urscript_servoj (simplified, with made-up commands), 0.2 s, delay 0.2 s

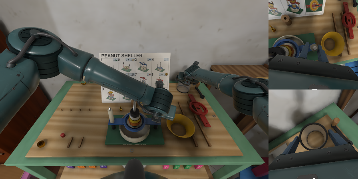R joints 81 21 -112 31 -106 37 51, 754 -347 82, 62 -24 -75, -36 -93 0, 100. L joints 103 -2 -114 101 -115 61 93, 436 -106 139, 47 -18 -86, -36 -93 0, 29. Torso joints 372. Base. Head 0 40. Camera 114 0 549, 77 0 -64, 0 -100 0
right: servoj([1.4168, 0.3650, -1.9586, 0.5486, -1.8488, 0.6486, 0.8940])
right: rq_move(24)
left: servoj([1.7955, -0.0295, -1.9925, 1.7571, -2.0073, 1.0694, 1.6181])
left: rq_move(187)
set_torso([0.372])
set_base([0.000, 0.000, 0.0000])
set_head([0.0008, 0.6984])

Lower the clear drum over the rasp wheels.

right: servoj([1.4051, 0.3501, -1.9488, 0.5111, -1.8336, 0.6417, 0.8656])
set_head([0.0023, 0.6994])
